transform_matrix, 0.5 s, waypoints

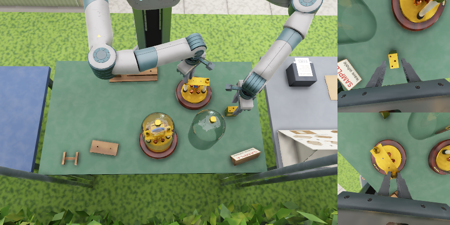R 472 111 169, 1 0 -100, 61 -79 1, 19. L 619 330 93, 1 0 -100, -99 13 -1, 52. Base. Camera 987 -85 1189, -33 8 -94, 14 99 3
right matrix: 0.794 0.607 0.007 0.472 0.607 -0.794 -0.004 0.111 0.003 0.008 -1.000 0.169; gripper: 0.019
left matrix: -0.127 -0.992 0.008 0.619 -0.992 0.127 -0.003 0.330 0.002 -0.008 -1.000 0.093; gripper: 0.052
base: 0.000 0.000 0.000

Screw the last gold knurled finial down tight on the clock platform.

right matrix: 0.844 -0.537 0.000 0.473 -0.537 -0.844 -0.008 0.110 0.004 0.007 -1.000 0.169; gripper: 0.000
left matrix: -0.127 -0.992 0.007 0.619 -0.992 0.127 -0.004 0.330 0.003 -0.008 -1.000 0.093
base: 0.000 0.000 0.001
